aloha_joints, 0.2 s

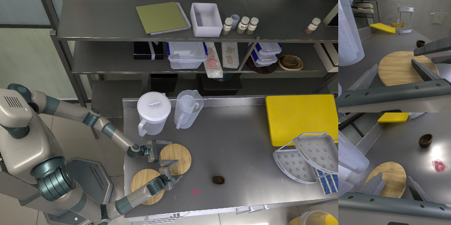R joints 4 19 14 110 -147 65 22, 650 -403 74, 80 12 -59, -24 -83 -50, 89. L joints 40 -9 -78 68 152 47 82, 682 -286 56, 83 -43 -34, -42 -90 12, 121. Torso joints 789. Camera 249 -605 1523, 35 34 -87, 82 -56 11
[0.700, -0.157, -1.355, 1.189, 2.653, 0.827, 1.429, 0.95, 0.072, 0.326, 0.245, 1.916, -2.564, 1.136, 0.392, 0.69, 0.789]

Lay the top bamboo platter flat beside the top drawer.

[0.713, -0.215, -1.347, 1.031, 2.608, 0.710, 1.504, 0.92, 0.116, 0.326, 0.221, 1.794, -2.506, 1.052, 0.330, 0.68, 0.788]
